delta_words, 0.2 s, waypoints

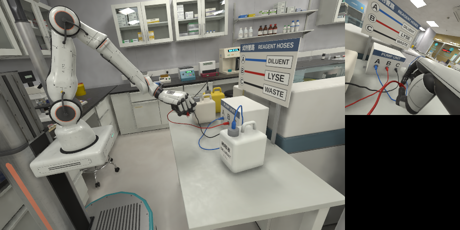R 54 338 801, 40 92 1, 82 -35 -45, 1, tips 25 50 155, 27 81 157, 9 64 89, -14 61 79, -32 60 72. Base. Camera 495, -4 38 92, 99 11 0

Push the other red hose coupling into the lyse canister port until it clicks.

R up 7 away 31 tipaway 5 cw 6 tipright 4 close 1t502515493i502486492m500500501r500501500l501499501 B499500500
